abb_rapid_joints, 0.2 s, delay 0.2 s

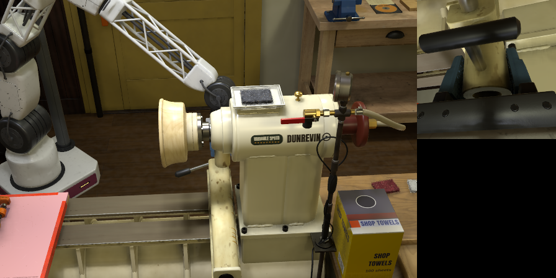R joints -25 8 20 99 -19 49 82, 759 289 1009, 18 -18 -97, 71 70 0, 50. Camera 1641 -670 1992, -57 58 -58, 73 68 -3
MoveAbsJ [-24.6,8.2,19.8,99.4,-18.7,48.9,81.7], vmax, fine, tool0;
g_MoveTo 49.9;

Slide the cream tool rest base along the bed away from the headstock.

g_MoveTo 39.0;
